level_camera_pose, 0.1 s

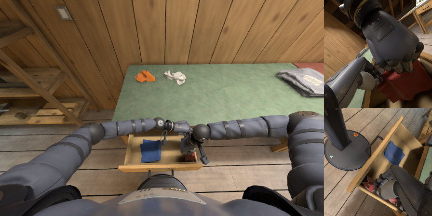R 167 644 183, 47 88 1, -88 47 -2, 0, tips 13 37 125, 22 51 126, 1 51 126, -13 48 122, -28 49 110. L 164 644 287, 46 89 1, -89 46 -2, 0, tips 17 -42 124, 21 -57 126, 3 -52 125, -12 -47 122, -27 -50 109. Base. Head 0 52. Camera 1453, 0 79 62, 100 0 0
R542661296547588501412547498000t500500500i500500500m500500500r500500500l500500500 L541661322546589501411546498000t500500500i500500500m500500500r500500500l500500500 B500500500 E500500

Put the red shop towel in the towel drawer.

R538664296t506536481i497481490m504488493 L538664322t503470484i499520491m501509495
